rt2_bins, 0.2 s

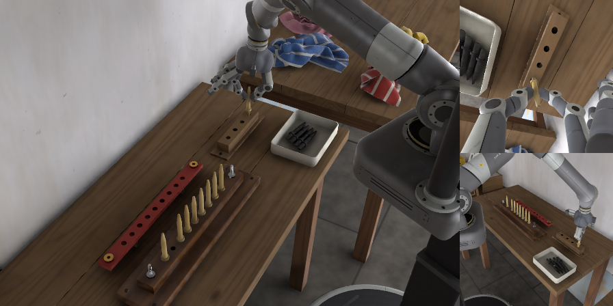R 677 23 940, 7 7 -99, 73 67 10, 6, tips 0 -16 175, 30 117 163, 0 13 177, -30 117 163. Base. Camera -414 982 1965, 58 -47 -66, -62 -78 1

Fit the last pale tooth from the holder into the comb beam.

0 127 128 152 128 128 128 255 128 128 128 128 124 131 128 128 128 128 123 131 128 128 128
